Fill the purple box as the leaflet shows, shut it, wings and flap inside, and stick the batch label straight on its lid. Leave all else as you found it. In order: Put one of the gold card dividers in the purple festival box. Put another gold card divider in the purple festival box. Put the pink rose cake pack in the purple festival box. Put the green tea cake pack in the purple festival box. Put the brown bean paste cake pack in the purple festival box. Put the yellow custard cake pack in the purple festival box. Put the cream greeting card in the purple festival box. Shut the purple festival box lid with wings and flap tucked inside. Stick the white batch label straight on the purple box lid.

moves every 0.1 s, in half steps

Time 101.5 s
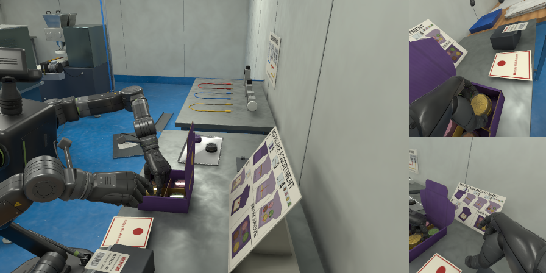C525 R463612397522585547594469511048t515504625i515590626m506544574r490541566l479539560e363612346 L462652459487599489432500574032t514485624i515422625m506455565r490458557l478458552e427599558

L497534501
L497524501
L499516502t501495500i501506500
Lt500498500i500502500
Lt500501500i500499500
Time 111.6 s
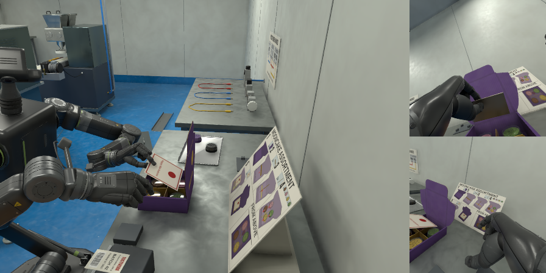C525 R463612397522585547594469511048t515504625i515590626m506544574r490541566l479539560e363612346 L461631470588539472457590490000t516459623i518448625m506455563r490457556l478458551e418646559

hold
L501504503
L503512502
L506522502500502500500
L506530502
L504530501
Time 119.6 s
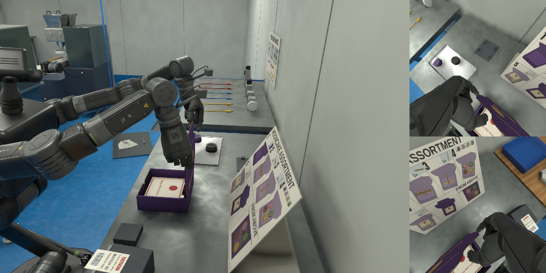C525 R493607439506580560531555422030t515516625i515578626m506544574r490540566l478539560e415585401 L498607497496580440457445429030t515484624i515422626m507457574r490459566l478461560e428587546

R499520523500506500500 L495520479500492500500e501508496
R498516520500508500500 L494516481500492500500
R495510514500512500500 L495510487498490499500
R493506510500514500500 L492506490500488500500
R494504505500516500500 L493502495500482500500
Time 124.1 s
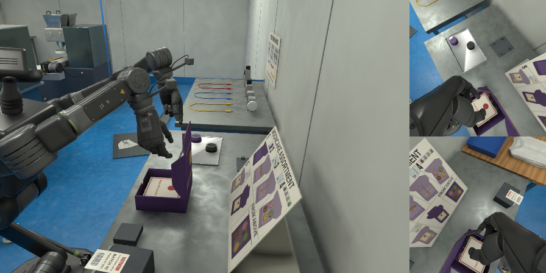C525 R481600443538576552506554416019t515523624i515571625m506544574r490540566l479539559e407577390 L484596491518575436479439423014t515474624i516433625m507456574r490460566l479461559e422576556

R510492485470464470500t500506499i500495499m500500499r500500499l500500499 L507464490519546472500t500498501r500500501
R511496484472460471500t499497500i499502500m500500501r500500501l500500501e479498466 L506468487519548472500t499498501r500500501l500500501
R511498484472458473500e479504464 L506470487519548472500t500497499i500504499m499500500r500499500l500499500
R510502482474458475500i500502501e480510462 L506472487520548470500t501489497i502511497m500500497r500500497l500500498
R510506482475456476500 L507476486521548473500t500499500i500499500m499500500r500500499l501500500
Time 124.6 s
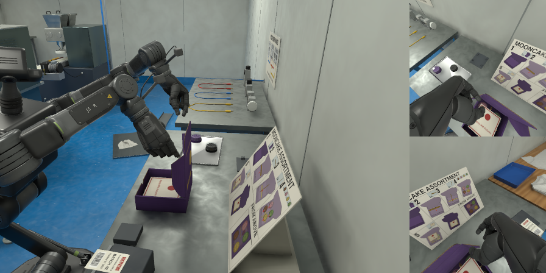C525 R485600438540579546546526415019t515523624i515571625m506543574r490540566l478539560e402577382 L486589489511582444436463433002t515467623i516442624m506457574r490459566l479461559e420573556

R510506482476454479500 L507480483520548475500i499496501m500500501r500500501l500500501
R510506482478452480500 L506484480519548476500l500500501
R508508481478450480500 L505486479517548475500r500500501
R505510482479450481500 L506490477517546475500e501504503
R504510483483450483500e476528461 L505492475516548477500e502504501
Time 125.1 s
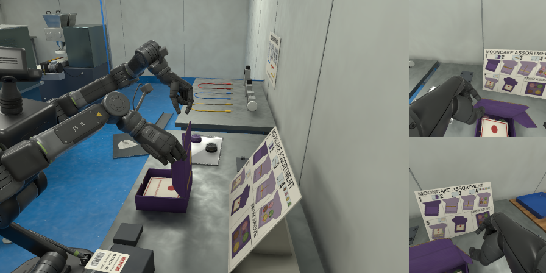C525 R487603434535582546580500440020t515522624i515571626m506543574r490540566l478539560e397584371 L488586484508588454408489462006t515468624i515438625m506456575r490460566l479461560e420573557

R506510485486450485500 L505496472516548477500
R505510486489450485500 L505496472516548477500
R504514488490452486500 L505502472516546477500
R503514492492452487500 L510510475512540479500
R503514495495454489500 L512518482509528484500
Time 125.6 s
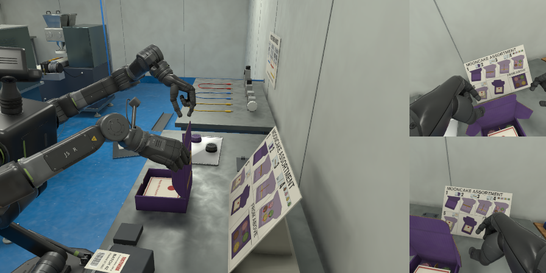C525 R488606430524583551597485479020t515522624i515571626m506543574r490540566l478539560e392592364 L490586477509593464400510501006t515468624i515438625m506456575r490460566l479461560e422576556

R504514498501456491500 L513520492504516491500
R503514502505458493500 L511516498502506497500
R504514508510460492500 L506508502
R505514513515460493500 L501502503
R506518519521460495500
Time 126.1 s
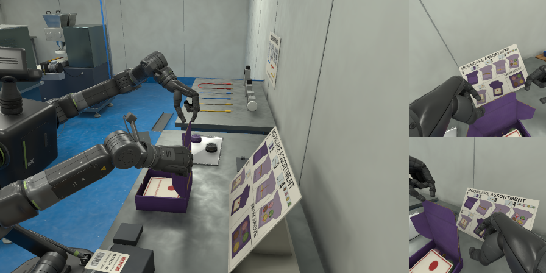C525 R489610431509578561597479513020t515522624i515571626m506543574r490540566l478539560e395602364 L493590476510593465401514508006t515468624i515438625m506456575r490460566l479461560e423579556

R507516522522462496500
R505514521519472496500
R503508517517482497500e516528519
R500502510508490498500e509512511
Re505502506
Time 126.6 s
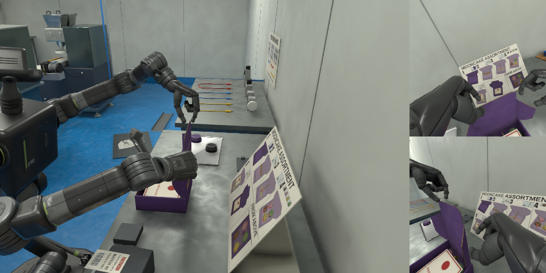C525 R490613436496568573592473530020t515522624i515571626m506543574r490540566l478539560e400611369 L493590476510593465401514508006t515468624i515438625m506456575r490460566l479461560e423579556

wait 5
L498498503
hold
hold
L498502503
L498508503
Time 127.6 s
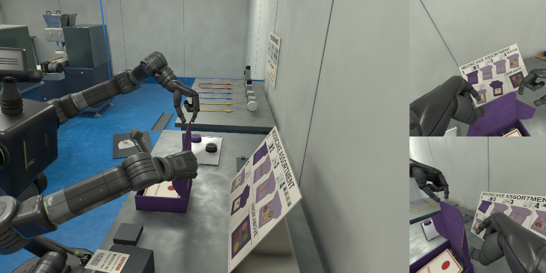C525 R491613436496568573591473531020t515522624i515571626m506543574r490540566l478539560e400610369 L493590476510593465401514508006t515468624i515438625m506456575r490460566l479461560e423579556

L498516503e501506506
L497522501e500508507
L497524501e500508507
L497526501
L498516503
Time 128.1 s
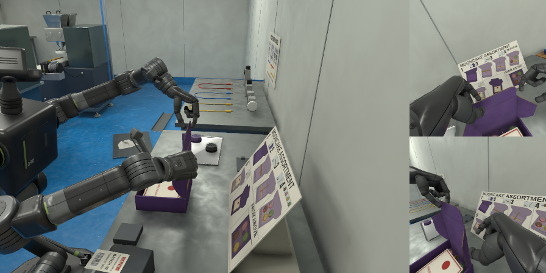C525 R491613436495568573591473531020t515522624i515571626m506543574r490540566l478539560e400610369 L493596476510593465401514508006t515468624i515438625m506456575r490460566l479461560e423581558

L496510502
hold
hold
hold
Lt500495500i500504500
L499498502
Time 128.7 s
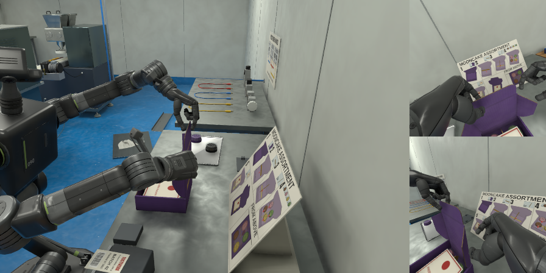C525 R491613436496568573591473531020t515522624i515571626m506543574r490540566l478539560e400610369 L493597476510593465401514508005t515467624i515439625m506456575r490460566l479461560e423582559

Lt500495500i501504500
R496498502 Lt500495500i501505500
Lt500496500
Lt500496500i500505500
Lt500496500i500505500
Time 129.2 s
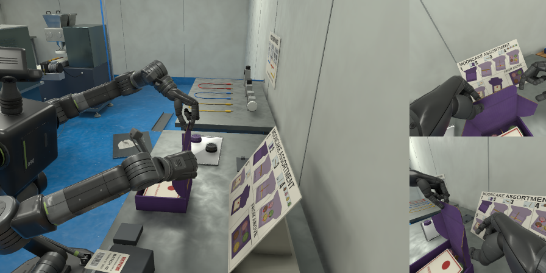C525 R490613436496568573591473531020t515522624i515571626m506543574r490540566l478539560e400610369 L493598476510593465401514508000t515461625i516445626m506456575r490460566l479461560e423582559

Lt501495498i501505498m500500499r500500499
Lt501489495i502511495m500500497r500500497l500500497
Lt502483492i503516492l501500497
Lt501484493m500500497r500500497
Lm500500497r500500497l501499497
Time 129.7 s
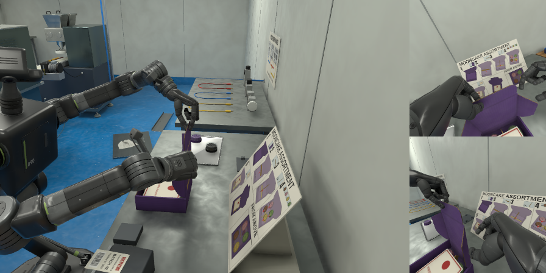C525 R490613436495568573591473531020t515522624i515571626m506543574r490540566l478539560e400610369 L493598476510593465401513508000t515459623i516447625m506456571r490460563l479461557e423582559

Lt501485494m500500497
Lm500500497r500500497
Lm500500497r500500497l500500498
hold
Lm500500497r500499497l500500498
L496496502499500497500
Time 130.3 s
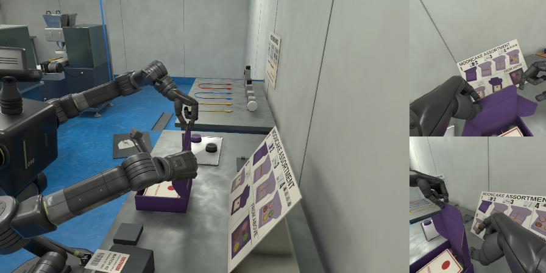C525 R490613436496568573591473531020t515522624i515571626m506543574r490540566l478539560e400610369 L493598476510593465401514508000t515459624i517447625m506456567r490460558l479460553e423582559

L493498503498500492500m500500497l500499498
L491498503498500482500
L488500504498500472500m500499498r500499499l500499499
L482500505498500464500
L481502504496500461500
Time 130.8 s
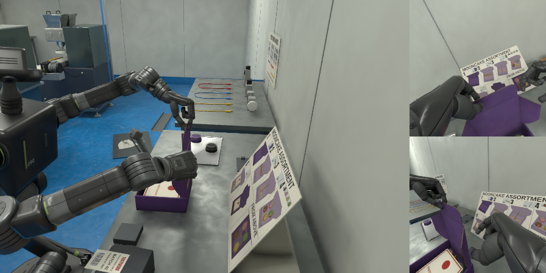C525 R490613436496568573591473531020t515522624i515571626m506543574r490540566l478539560e400610369 L492598476526590464405531508000t515459624i516447625m506455563r490458556l478459551e422584565

L478504504497500459500r499499499
L476508503497500459500
L476510503496500461500e495530528
R499498502 L476514503496500461500e496536527
L479520502497500462500e500540517
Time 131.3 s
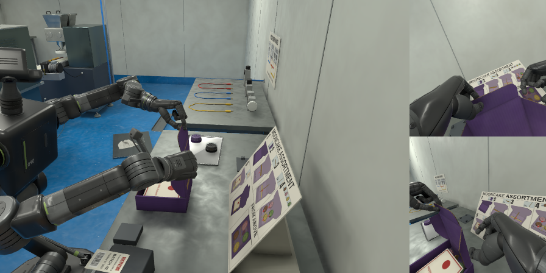C525 R490613436495568573591473531020t515522624i515571626m506543574r490540566l478539560e400610369 L487599477556574461422562506000t516457623i516446625m506455563r490458556l478459551e420591573

L479526502498500464500
L481534504497500469500t500488495i503517493r500499500
L483542503498500474500
L486542503501500481500t500495499i502510497
L487536501501500488500t500501501i500501500r500501500
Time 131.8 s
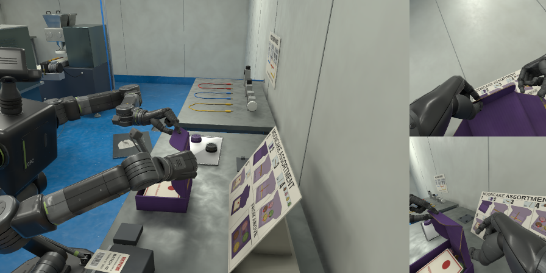C525 R490613436495568573591473531020t515522624i515571626m506543574r490540566l478539560e400610369 L483604477573556460441581505000t515457623i516444626m506455563r490457556l478459551e420602576

L487526501t501500500i500499500
L486520503t501500499i500499499
L486518503t501501499i500500499
L489518502t500502499i500500499
L491520503t500504500i499499500m500500501
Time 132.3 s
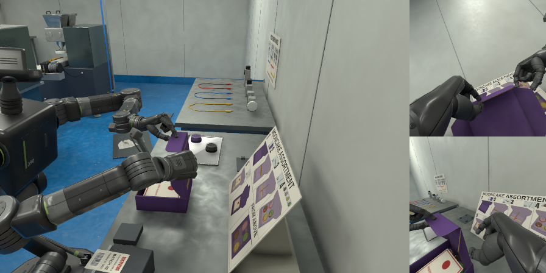C525 R490613436496568573591473531020t515522624i515571626m506543574r490540566l478539560e400610369 L479609477574553459443582505000t516460623i516439626m506455563r490458556l478459551e420606577

L492522504t500513501i499493499m500499504r500502503l501502503e500506500
L493524503t500521501i500487499m500500505r500501506l501502505e500508500
L496524502i500485498m500503506r500501505l500501504e501510498
L496520502t499510500i500489498m500502506l500500502
L498516503m500501505r500500502l500500502
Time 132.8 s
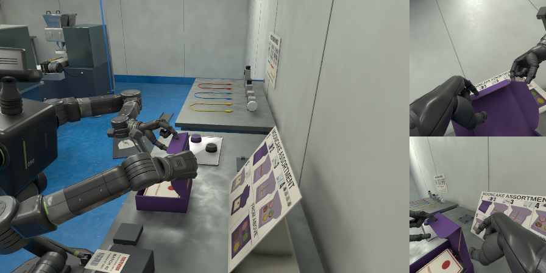C525 R490613436496568573591473531020t515522624i515571626m506543574r490540566l478539560e400611369 L477614477574554459443582505027t515481624i515420624m506457570r490459562l478460556e420608577

Lm500499504r500500502
L501504503i500503500r500500502
Li500505501r500500502l500500502
Li500507501r500500502
Li500508501r500500502
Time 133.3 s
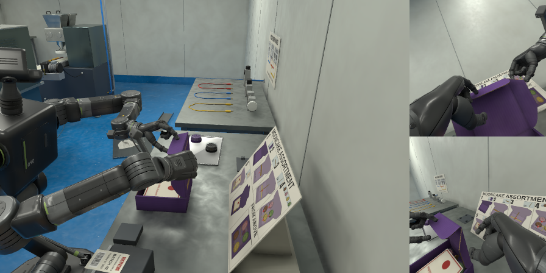C525 R490613436496568573591473531020t515522624i515571626m506543574r490540566l478539560e400610369 L477615477574554459443582505029t515481624i515419625m506456574r490459565l478461558e420609577

Li500509501l501500501
R501498496501500498500 L499500502i500508500
R503498485499502497500 L499496502i500508500
R500498486499502497500 L498490503
R492498504501500498500 L498480503i500507499
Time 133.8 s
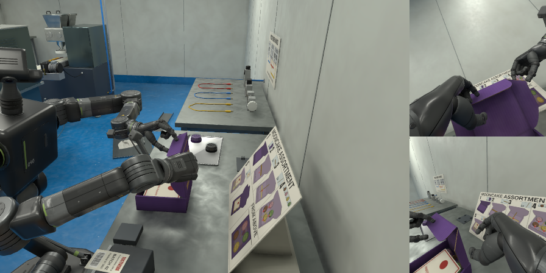C525 R491613433497568573591472530020t515522624i515571626m506543574r490540566l478539560e400611368 L477614477574554460443582505025t515481624i515426626m506456574r490459566l479461559e420609577

R489498519 L503468502501500503500
R491498516501498498500 L512452504499500504500e499466497
R495498507 L518444505501500506500i499501500e497458501
L515440506501500506500e497460498
L505444511501500506500i500497500e493464503
